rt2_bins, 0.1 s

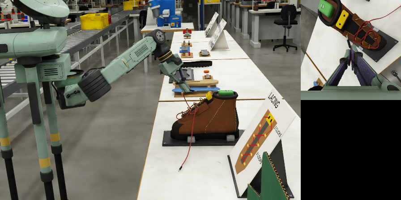R 724 -96 213, 50 -8 -86, -80 -42 -42, 1. Base. Camera 463 -1659 647, 7 95 -29, 100 -8 -5

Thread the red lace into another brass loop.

0 127 119 126 134 122 117 255 128 128 128
